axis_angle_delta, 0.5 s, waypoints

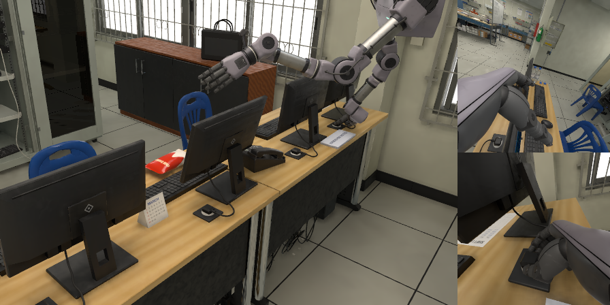R 79 -509 28, 61 -44 -66, -58 -81 1, 29, tips 16 21 124, 22 65 125, 5 65 124, -12 43 56, -28 40 51. L 749 388 508, 78 -22 -59, -28 -96 0, 96, tips 15 12 123, 26 -105 124, 5 -106 125, -16 -106 122, -40 -102 103. Base. Camera 609 1799 894, 4 -90 -43, -100 -6 4

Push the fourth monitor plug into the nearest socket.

right position: 0.0 0.0 -0.4; rotation: 0.99 0.10 -0.11 1.7; gripper: 1.5; thumb: 0.7 5.8 -3.2; index: -0.3 -3.0 -1.4; middle: 0.0 -2.7 -1.3; ring: 0.0 0.0 0.0; little: 0.0 -0.1 0.0
left position: 0.0 0.1 0.2
base: 0.0 0.0 0.0
